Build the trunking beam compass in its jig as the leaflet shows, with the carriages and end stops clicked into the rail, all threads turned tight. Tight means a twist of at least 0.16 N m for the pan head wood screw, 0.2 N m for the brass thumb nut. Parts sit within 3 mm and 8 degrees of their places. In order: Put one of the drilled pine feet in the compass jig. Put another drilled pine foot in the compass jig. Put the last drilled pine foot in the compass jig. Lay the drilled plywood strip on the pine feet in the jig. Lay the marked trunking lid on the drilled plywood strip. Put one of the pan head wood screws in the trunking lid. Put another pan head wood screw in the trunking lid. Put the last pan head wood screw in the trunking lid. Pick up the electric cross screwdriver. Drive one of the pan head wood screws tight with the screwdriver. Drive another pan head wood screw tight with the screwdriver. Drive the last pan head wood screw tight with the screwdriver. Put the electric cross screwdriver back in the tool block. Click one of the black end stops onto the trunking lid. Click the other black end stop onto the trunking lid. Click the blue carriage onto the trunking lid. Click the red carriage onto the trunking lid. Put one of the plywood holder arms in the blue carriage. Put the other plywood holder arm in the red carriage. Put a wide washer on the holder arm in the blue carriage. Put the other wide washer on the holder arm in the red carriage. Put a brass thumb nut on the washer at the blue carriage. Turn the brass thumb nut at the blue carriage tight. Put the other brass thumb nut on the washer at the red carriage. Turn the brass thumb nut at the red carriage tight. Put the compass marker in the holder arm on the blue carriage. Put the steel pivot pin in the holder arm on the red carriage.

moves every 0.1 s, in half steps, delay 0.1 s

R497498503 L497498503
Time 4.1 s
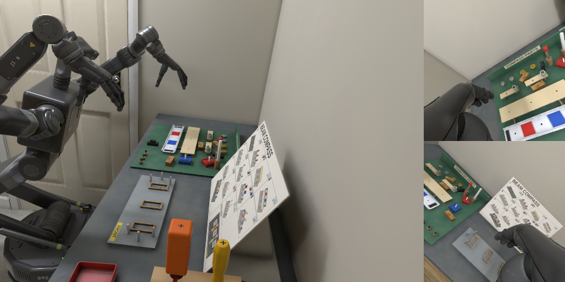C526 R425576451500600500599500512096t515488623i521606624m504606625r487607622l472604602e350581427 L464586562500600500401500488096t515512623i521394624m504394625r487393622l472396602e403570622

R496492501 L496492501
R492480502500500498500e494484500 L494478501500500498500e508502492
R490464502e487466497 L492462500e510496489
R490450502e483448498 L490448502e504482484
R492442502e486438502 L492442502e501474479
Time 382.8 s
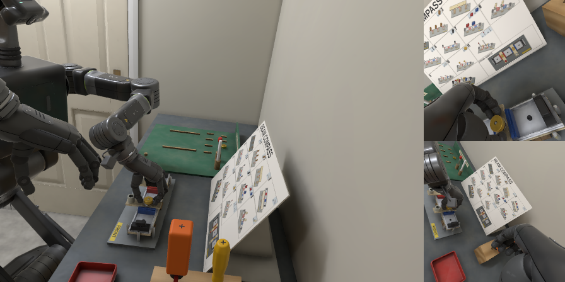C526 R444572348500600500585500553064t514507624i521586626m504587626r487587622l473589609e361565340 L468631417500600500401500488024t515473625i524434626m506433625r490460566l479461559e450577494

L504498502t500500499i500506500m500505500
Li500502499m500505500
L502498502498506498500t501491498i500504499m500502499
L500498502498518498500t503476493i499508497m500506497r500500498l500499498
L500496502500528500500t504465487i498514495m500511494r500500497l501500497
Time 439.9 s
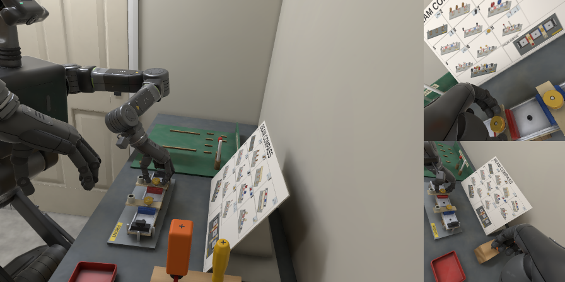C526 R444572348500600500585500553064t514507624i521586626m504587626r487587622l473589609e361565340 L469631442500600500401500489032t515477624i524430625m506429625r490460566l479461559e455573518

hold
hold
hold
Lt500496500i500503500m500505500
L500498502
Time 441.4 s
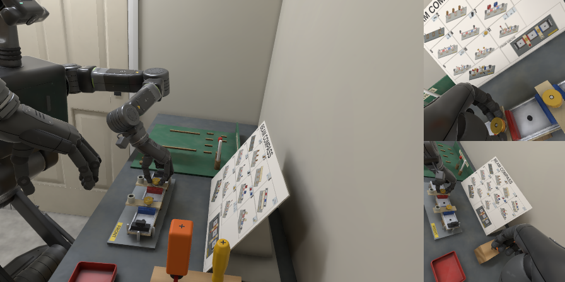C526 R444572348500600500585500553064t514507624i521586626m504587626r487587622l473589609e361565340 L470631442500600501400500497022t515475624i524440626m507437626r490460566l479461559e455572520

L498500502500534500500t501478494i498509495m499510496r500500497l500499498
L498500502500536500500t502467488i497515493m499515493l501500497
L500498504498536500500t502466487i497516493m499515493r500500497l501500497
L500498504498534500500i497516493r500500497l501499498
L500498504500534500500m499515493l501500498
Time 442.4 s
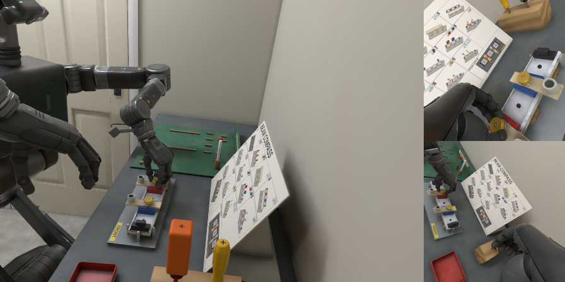C526 R444572348500600500585500553064t514507624i521586626m504587626r487587622l473589609e361565340 L469631442500600501417500555015t517472624i524443625m505440625r490460559l479460553e454572534

hold
Lr500499498
hold
L502498504500508500500t499468487r500499499l500499499
L502498504500522500500
L502498504500534500500
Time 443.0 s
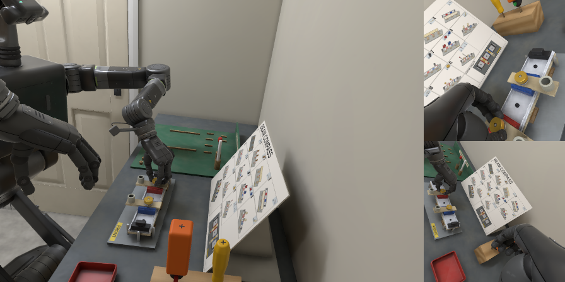C526 R444572348500600500585500553064t514507624i521586626m504587625r487587622l473589609e361565340 L469631442500600500420500560015t517472624i524443625m505440625r490458556l478459551e454573536

L502498504500538500500
L502498504500530498500
L502498504500516498500
hold
hold
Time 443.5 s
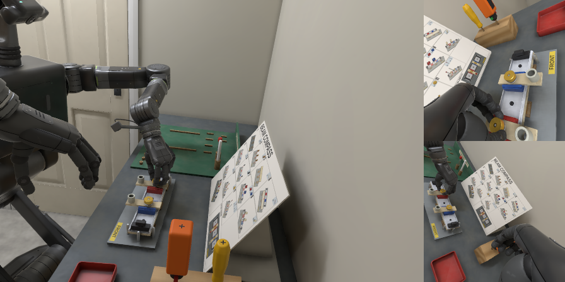C526 R444572348500600500585500553064t514507624i521586626m504587626r487587622l473589609e361565340 L469631442501600500437500578015t516472624i524443625m505439625r490458556l478458551e453573540

L504498504500514500500
L502498502500530500500
L502498504500538502500
L502498502500538500500e498496510
L502498502500524500500
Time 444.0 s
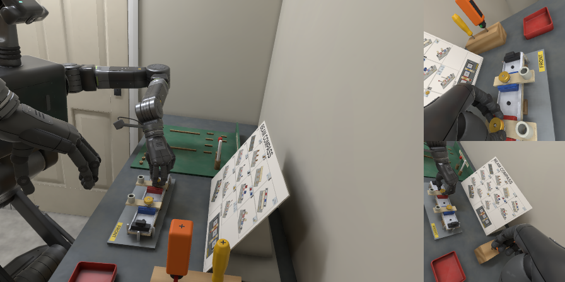C526 R444572348500600500585500553064t514507624i521586626m504587626r487587622l473589609e361565340 L469631442500600501455499589015t515472624i524443625m505439625r490458556l478458551e453574542

hold
hold
hold
L502498502498516500500
L502498502498530500500t499468487m500516492r499499499
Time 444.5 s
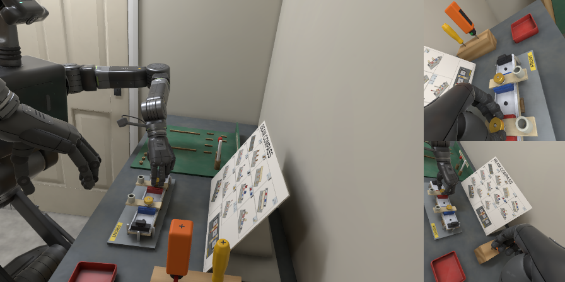C526 R444572348500600500585500553064t514507624i521586626m504587626r487587622l473589609e361565340 L469631442500600501461499592015t515472624i524443625m505439625r490458556l478458551e453573542

L502498502498538500500
L502498502500538500500
L502498502500526500500
hold
hold
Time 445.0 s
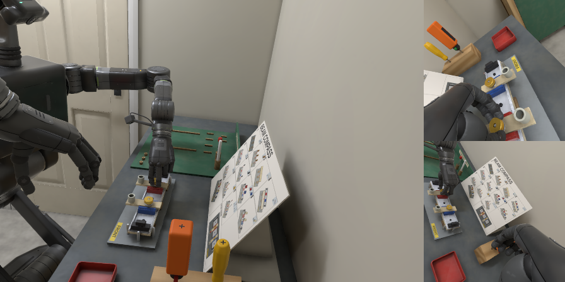C526 R444572348500600500585500553064t514507624i521586626m504587626r487587622l473589609e361565340 L469631442500600500488500599015t514472624i524443625m504439625r489457556l478458551e453576542

hold
L500498502500514500500
L500498502500530500500
L500498502500540500500
L500498500498538500500
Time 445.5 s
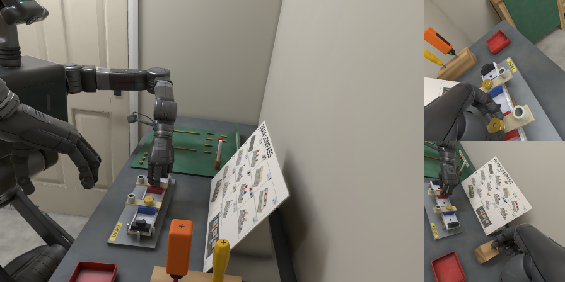C526 R444572348500600500585500553064t514507624i521586626m504587625r487587622l473589609e361565340 L468631442500600500498500600015t514472624i524444625m504439625r489457556l478458551e453578541

L500498500498524500500
hold
L500498500500502500500
hold
hold
L500498500500516500500
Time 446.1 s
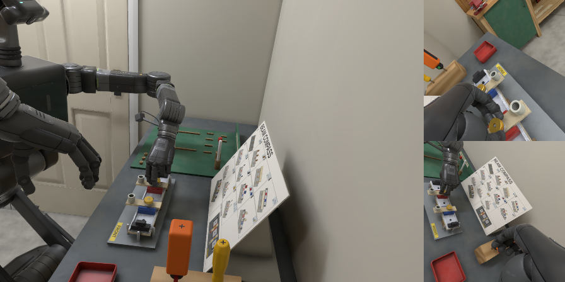C526 R444572348500600500585500553064t514507624i521586626m504587626r487587622l473589609e361565340 L468631442500600500516500599015t514472624i524444625m504439625r489457556l478458551e453581540

L500498500500530500500e504506480
L500498500500538500500
L500498500500538500500
L500498500500526500500
hold
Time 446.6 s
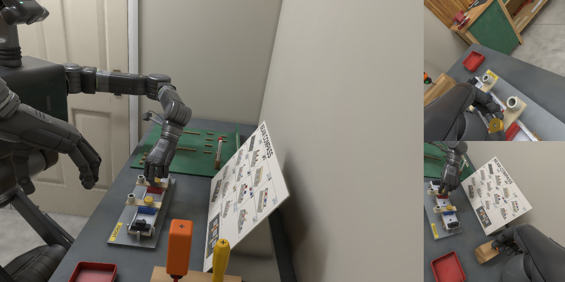C526 R444572348500600500585500553064t514507624i521586626m504587626r487587622l473589609e361565340 L468631442500600500539500592015t514472624i524444625m504439625r489457556l478458551e454582536

hold
L498498500498514500500
L498498500498530500500
L498498500500540500500
L498498500500538500500m501517492
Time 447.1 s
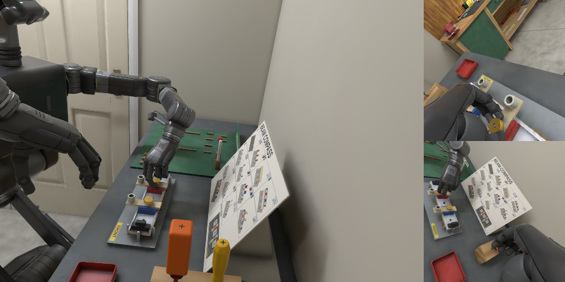C526 R444572348500600500585500553064t514507624i521586626m504587626r487587622l473589609e361565340 L468631442501600499551500586015t514472624i524444625m504439625r489457556l478458551e454584533

L498498498500524500500
hold
hold
L498498500500488500500t500475491i497511495m500512494e500492510
L500498500500474500500t500491498i499504499m500504498
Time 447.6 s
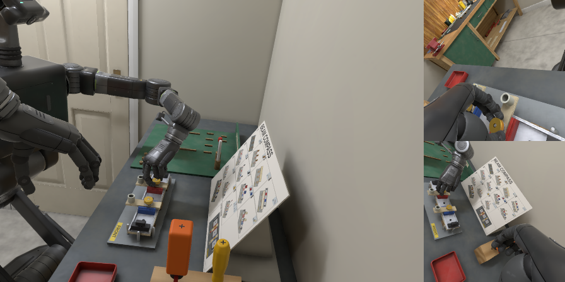C526 R444572348500600500585500553064t514507624i521586626m504587626r487587622l473589609e361565340 L468631442501600500565500576015t514472624i524444625m506439625r489457556l478458551e455584529

L502496500500470500500t501500500i500499500m499500500
L504496500500474500500t501501500i500498500m499499500
L504498502500484500500t501501500i500498500m500499500
Lt500502500i500498500m500498500
Lt500505500i500494500m500495500r500501501l500501501
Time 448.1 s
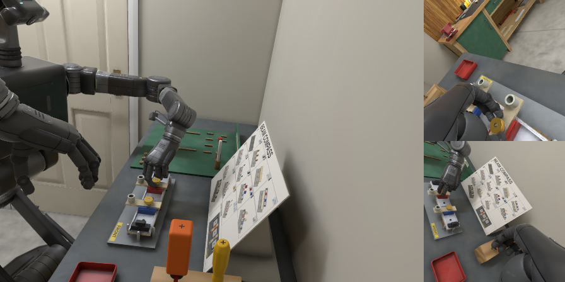C526 R444572348500600500585500553064t514507624i521586626m504587626r487587622l473589609e361565340 L469631442501600500549500587021t514475624i525440625m506436625r489457556l478458551e455583533

L500498502t501506500i500489500m500492500r500501502
Lt501502500i500488499m500494500r500502506l501502505
Li499494500r500501505l501501504
Lt501498500i499499500l501501506
Lr501502503
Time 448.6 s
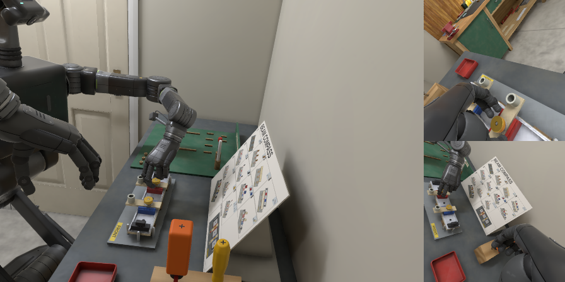C526 R444572348500600500585500553064t514507624i521586626m504587626r487587622l473589609e361565340 L469631442501600500549500587035t514479624i525428625m506429625r490459561l478460555e455583533

Lr501501503l501501504
L498498502500496500500t500498500m500501500r500500504
L498498502500490500500t500493499i499502500m500503499r500499501l501500500
L500498504500472500500t500498500i499500500m500501500r500499502l500499500
L500498504500442500500t500501500i500501500r500500501e494478540
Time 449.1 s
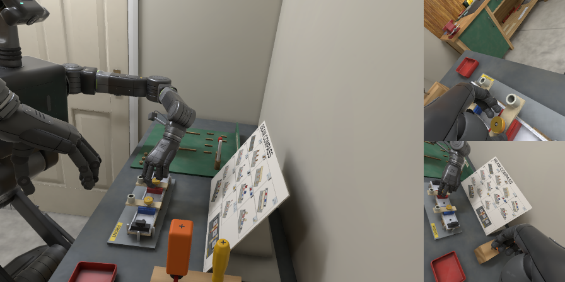C526 R444572348500600500585500553064t514507624i521586626m504587626r487587622l473589609e361565340 L469631442501600500545499589029t515474624i523430625m506431625r490460565l479461559e454583535

L500498504500422500500l500500501e492456544
L498496502498418500500i501500500m500499500
L498496502498422500500
L496498502498422500500
L498498502500422500500e500486496
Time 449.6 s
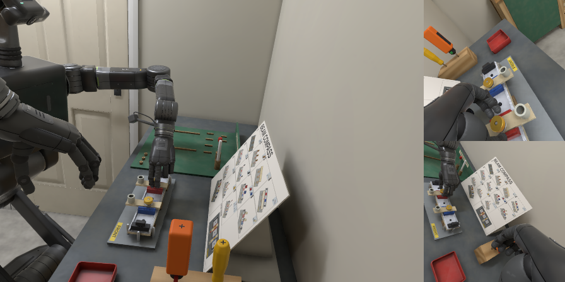C526 R444572348500600500585500553064t514507624i521586626m504587626r487587622l473589609e361565340 L469631442500600501488499599031t515476624i524430625m506430625r490460566l479461560e453574542

L500498502500420500500
L500500502500412500500
L500496502498404500500
L498496500498400500500e510492432
L500498500500396500500
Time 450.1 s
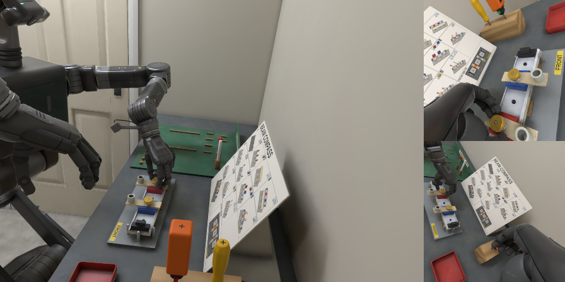C526 R444572348500600500585500553064t514507624i521586626m504587626r487587622l473589609e361565340 L469631443500600500424500565032t515476624i524430625m506430625r490460566l479461560e454572538

L500498502502394498500
L500500502502402500500e502502406
L498498502502436500500
L498498504502474500500
hold
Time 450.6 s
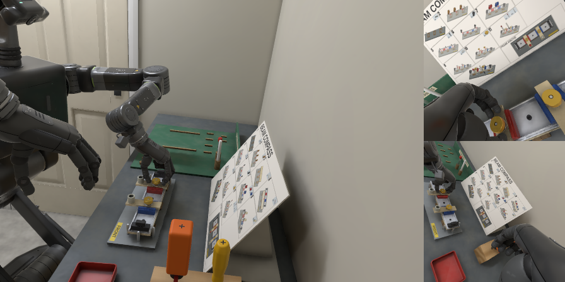C526 R444572348500600500585500553064t514507624i521586626m504587626r487587622l473589609e361565340 L469631442500600500400500491032t515476624i524430625m506430625r490460566l479461560e455571518

hold
hold
hold
hold
hold
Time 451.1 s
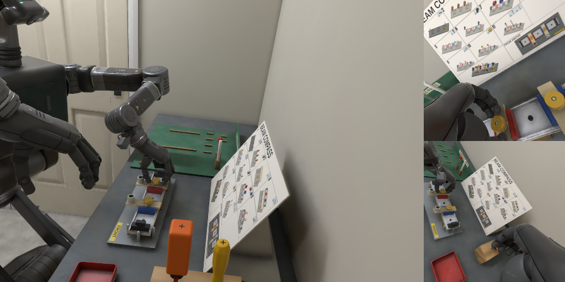C526 R444572348500600500585500553064t514507624i521586626m504587626r487587622l473589609e361565340 L469631442500600500401500488032t515476624i524430625m506430625r490460566l479461560e455571517

Lt500496500i500504500m500505500
L500498502
Lt500496500i500504500m500505500
L502498502t500496500i500504500m500505500
Lt500501500i500504500m500505500
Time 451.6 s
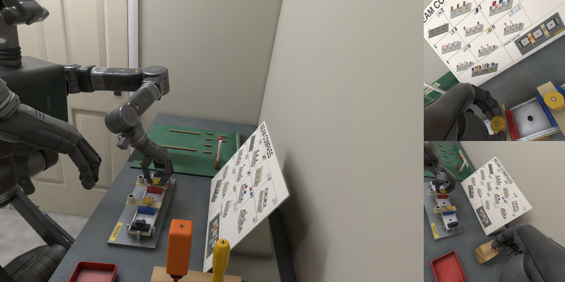C526 R444572348500600500585500553064t514507624i521586626m504587626r487587622l473589609e361565340 L469631442500600500401500488024t515473624i524434625m506435625r490460566l479461560e455571517

Li500504500m500505500
Li500505500m500501500
L500498502500502500500
L500498502500514500500i500505500
L500498502500526500500t501492499i499502499m500504499l500500499
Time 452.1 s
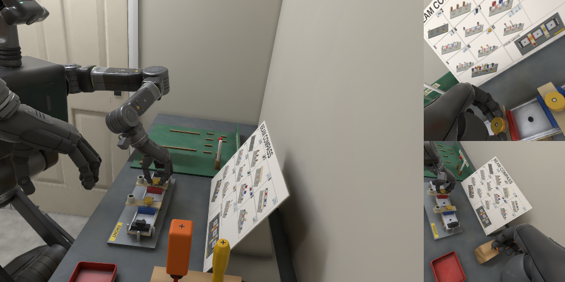C526 R444572348500600500585500553064t514507624i521586626m504587626r487587622l473589609e361565340 L470631442500600500400500492021t515475624i524440626m506438626r490460566l479461560e455571518

L498498502498532500500t502480495i498507497m500510496r500500497l500500497
L498498502498534500500t503470490i497512495m499514494
L498498502498534500500t502473491m499512495r500500497l501500497
L500496502500536500500t501477492i498511496m500511495r500500497l501499497e498492528
L500496502500534500500t501474490i498513495m500511494r500500497
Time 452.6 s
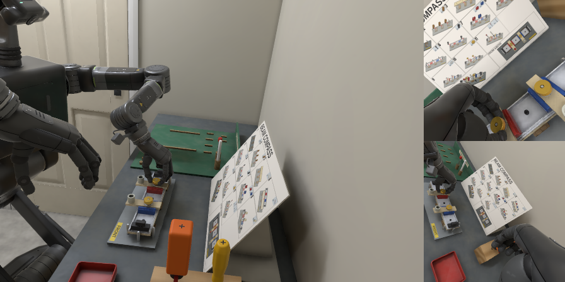C526 R444572348500600500585500553064t514507624i521586626m504587625r487587622l473589609e361565340 L470631442500600500402500521017t516472624i523440625m506440625r490460562l479461556e455571526

L500496502500534500500t500476492i498512496m500511495r500500497l500500498
L500498502498534500500t500477492i498511496m499510495r500500497l500500498
L500498502498534500500t500474491i498512496m500512495l500500498
L500496502500534500500t501471489i498514495m500513494r500499497l500499498
L500496502500532500500t502468487i497515494m500514493l500499498
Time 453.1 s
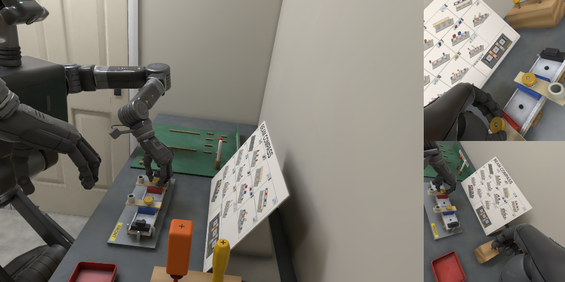C526 R444572348500600500585500553064t514507624i521586626m504587626r487587622l473589609e361565340 L470631442500600500412500547017t516472624i524440625m506440625r491460559l479460553e454571532

L500496502498522500500
L500498502498508500500r499499499l500499499
hold
hold
L498498502500514500500t502468487r500498499
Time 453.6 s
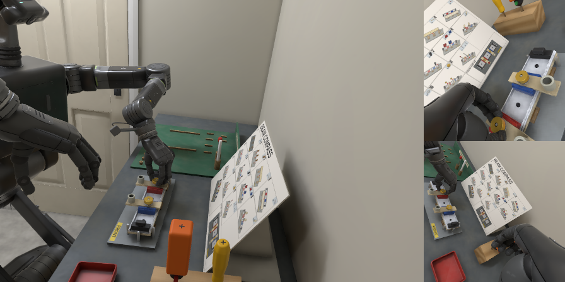C526 R444572348500600500585500553064t514507624i521586626m504587626r487587622l473589609e361565340 L470631442500600500418500558017t515472624i523440625m507440625r490459556l478458551e454572535

L498498502500530500500
L498496502500540500500e496496522
L500496502498538500500t501471489i498513495m499513494
L500496502498524500500t501470488i498514494m499514493
Lt502468487i498515494m499515493
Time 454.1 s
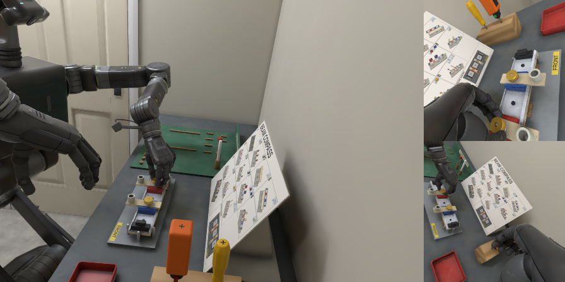C526 R444572348500600500585500553064t514507624i521586626m504587626r487587622l473589609e361565340 L470631442500600500436500577017t515472624i523440625m507440625r490457556l478458551e453572539

hold
hold
L498498502500516500500
L498498502502532500500
L498498502500538500500t502471489i498513495m498514493
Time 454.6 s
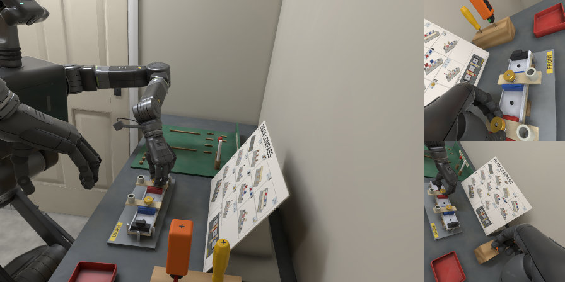C526 R444572348500600500585500553064t514507624i521586626m504587626r487587622l473589609e361565340 L469631442500600500443500582017t515472624i524441625m507440625r490457556l478458551e453572540

L498498502500536500500t502470488
L498498502500524500500t502471489
Lt502470488
Lt502469487i496514494m501514493
hold
